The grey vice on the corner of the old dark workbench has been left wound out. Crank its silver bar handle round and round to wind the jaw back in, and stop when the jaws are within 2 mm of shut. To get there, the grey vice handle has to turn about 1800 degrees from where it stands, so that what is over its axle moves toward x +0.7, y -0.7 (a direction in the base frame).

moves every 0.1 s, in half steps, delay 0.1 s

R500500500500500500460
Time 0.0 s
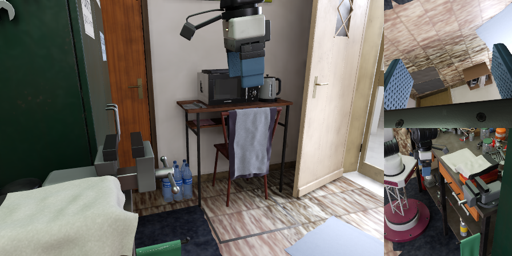C516 R525511370511599512493488599094e568441216

R498510504502500505460
R495526507508500512460
R490544513513500520500
R489556517516502530500
R488564519514502536460
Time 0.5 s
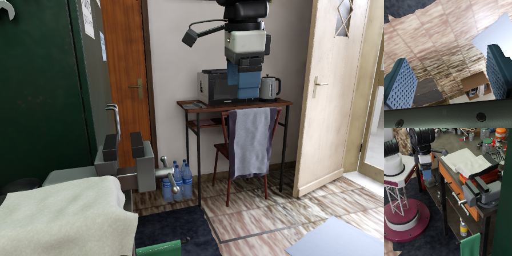C516 R524518372500598519495481598076e569441216

R485566520513500538460
R484566519512500539460
R484566517509500541460
R481566516506498539460
R479566515502498538464
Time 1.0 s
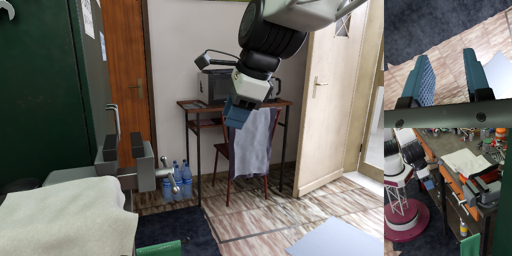C516 R520535377468590529504471596029e571443217

R479566515500496537500
R480566513498496536500
R476564512496494535500
R474562511494492536500
R472562510491490537500
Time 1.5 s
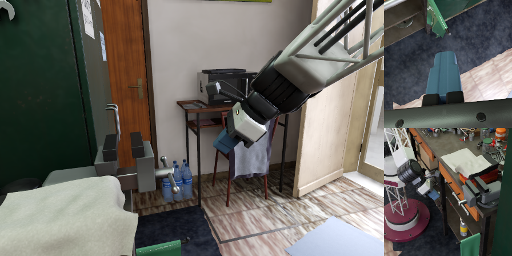C516 R513553381440575526509474596000e572449227

R468562509489490537500
R465560507488488536500
R463556506486486535500
R460556503484484534500
R455552503484484534500
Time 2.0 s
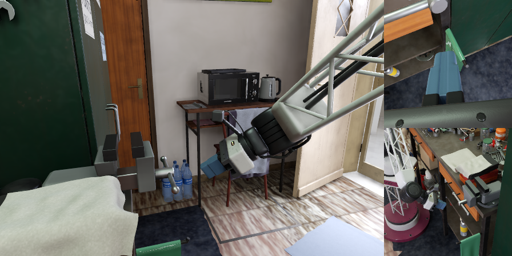C516 R504568383416554511505487599000e570459244

R456546502485484531500
R461536499488486525500
R468526498490488520500
R475518498492492514500
R483510500495496507500
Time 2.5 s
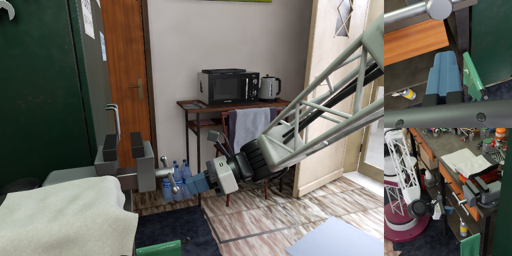C516 R494578383406533495494499600000e566471259

hold
R500500500499498502500
hold
R500502500500500500500
hold
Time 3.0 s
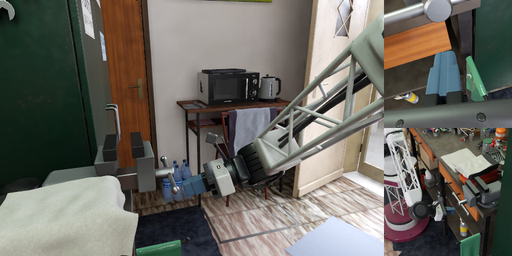C516 R493579383405531493492500600000e565473262

hold
R489500489
R471502475
R459500464
R456496454
R466482452
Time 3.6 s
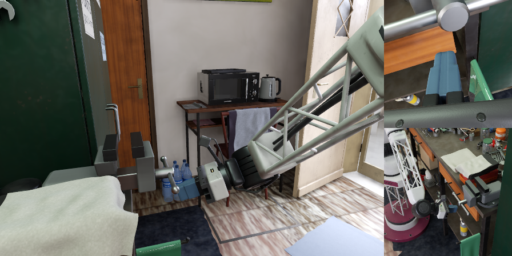C516 R488579378405531493492500600000e563471259

R480470453
R492446467
R498428480
R495414507
R488410540
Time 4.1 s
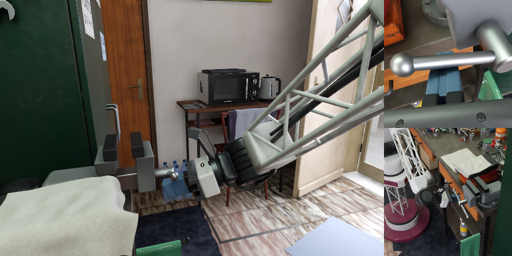C516 R482568369405531493493500600000e563464248

R479430573
R472466595
R472514596
R474554586
R483588553
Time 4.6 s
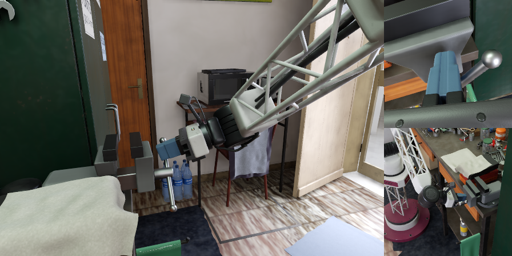C516 R477556387405531492492500600000e560468257

R494608515
R508600471
R519582432e504492484
R525536407
R527498397
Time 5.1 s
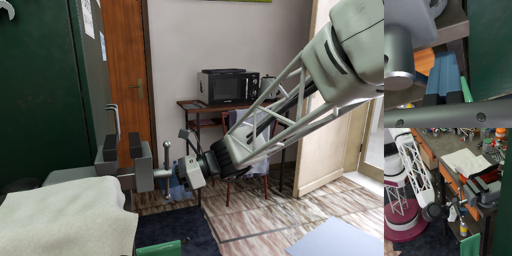C516 R477579387405531493492500600000e558476265

R521450411
R514418439
R504398480
R491396522
R479420563
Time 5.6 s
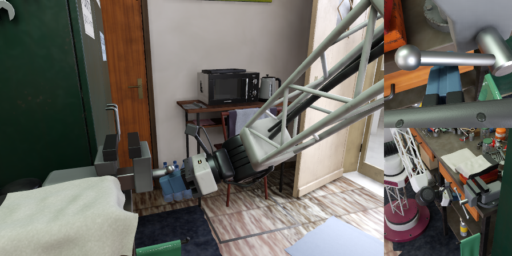C516 R481566369405531493493500600000e562463247

R474452591
R473500599
R473542593
R481582563
R491604527
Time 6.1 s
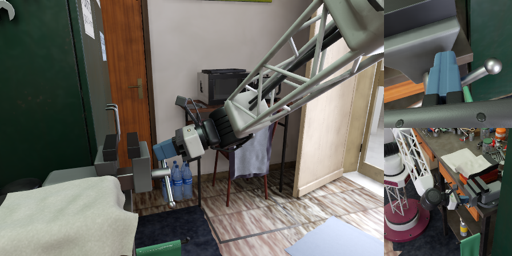C516 R475558390405531492492500600000e558470260

R503602482
R515588441
R522548414
R526512398
R523464406
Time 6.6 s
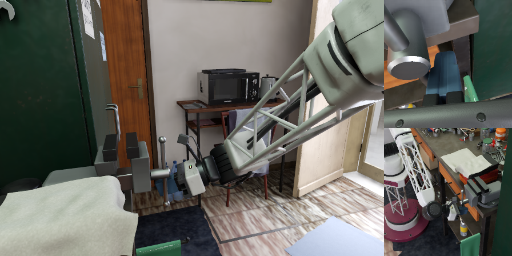C516 R476580383405531493492500600000e558475263

R519424428
R507402466
R494394510
R483412552
R475440583
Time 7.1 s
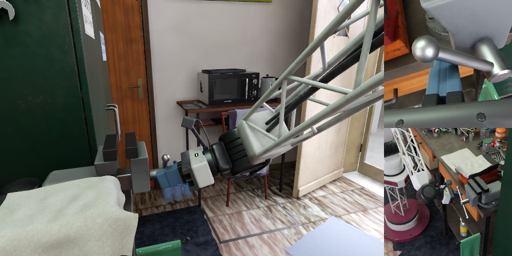C516 R479562370405531493493500600000e562463246

R471488598
R472530596
R479572573
R488598540e480548565
R500604496
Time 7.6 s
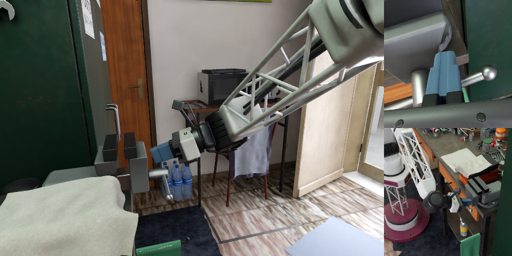C516 R473562392405531492492500600000e557473263

R512596453
R520562420
R525522400
R525474402
R520434418
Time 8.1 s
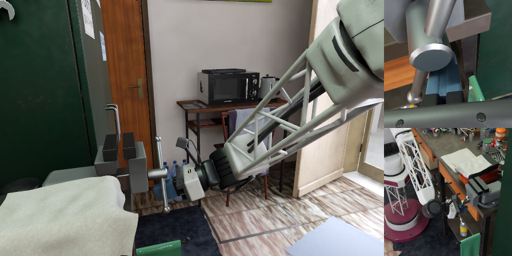C516 R476580379405531493493500600000e557473261

R510406454
R497394497
R485404542
R475430576
R472476595
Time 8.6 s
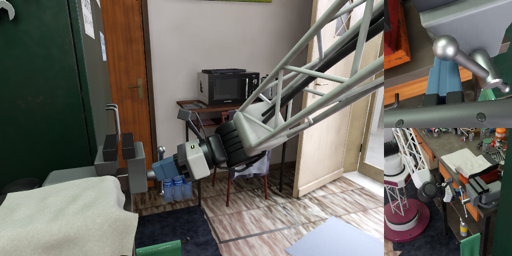C516 R477558372405531493493500600000e561462246

R471518598
R476560581
R486592550
R497604507
R508600464
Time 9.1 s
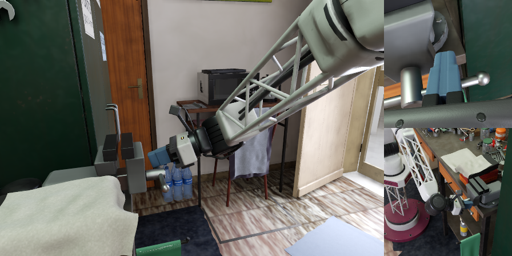C516 R471565393405531492492500600000e556474265

R519572428
R525536402
R525488400
R521446411
R512412444
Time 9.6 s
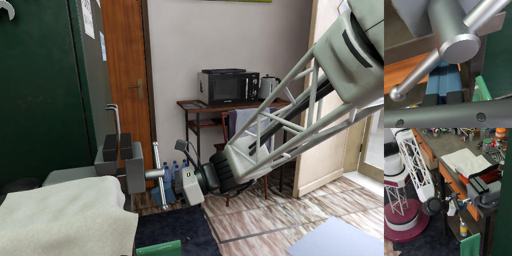C516 R475579375405531493493500600000e558471257

R502396484
R491400529
R479420567
R472460590
R470506600
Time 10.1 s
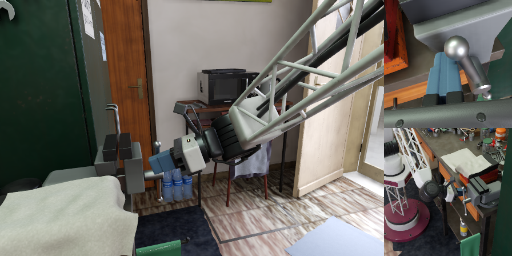C516 R475556374405531493492500600000e560463248

R473550588e474552586
R481584562
R494602519
R505604478
R514582445
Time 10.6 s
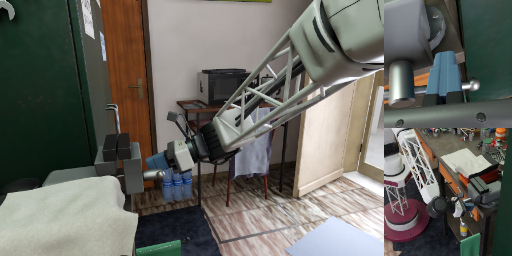C516 R469570392405531492492500600000e555476266

R519552426
R519518428
R515500437
R511490453
R508486469
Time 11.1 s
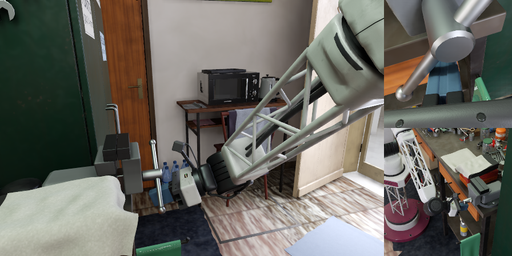C516 R473581376405531493493500600000e556473259

R505490483
hold
hold
R502498501
R517494505
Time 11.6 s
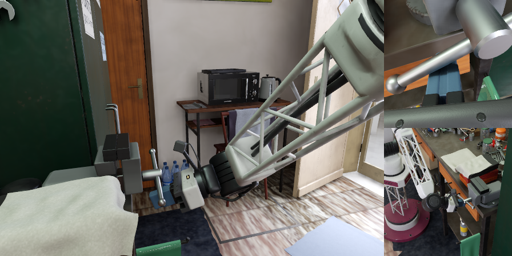C516 R474579371405531493492500600000e558470255

R535490510501500498540
R554486515500500494540
R570480520501500487540
R582474522503500477540
R585470524502500468540
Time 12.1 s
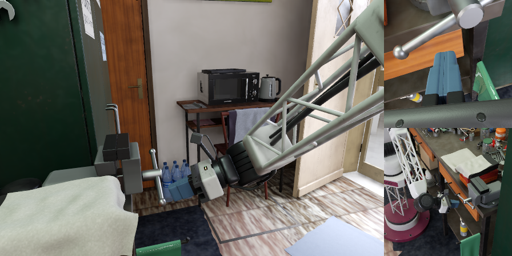C516 R487576375407537493492500600006e562468254

R583462525502500462540
R579456523502500462540
R568454519504500463540
R553458513504498463538
R536466508502498468500
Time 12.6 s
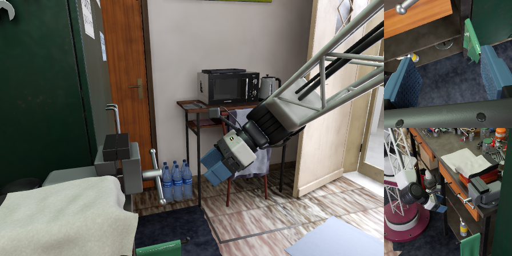C516 R508565380424565494493500600078e570460247

R524476505503500477500
R510488502501500487500
hold
R500500500501500498500
hold
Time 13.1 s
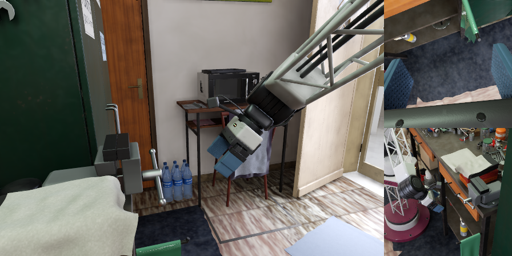C516 R512560381434575494492500600094e570457244

R500500500
hold
hold
hold
hold
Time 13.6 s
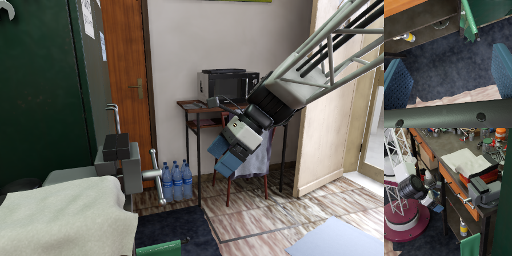C516 R512560381435575495492500600094e570457244

hold
hold
hold
hold
hold
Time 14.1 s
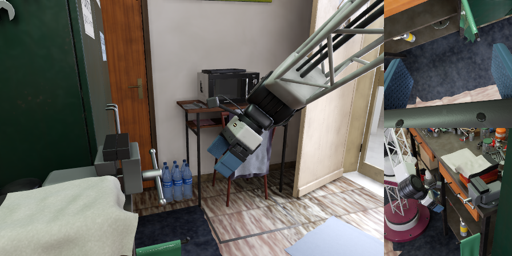C516 R512560381435575495492500600094e570457244

done
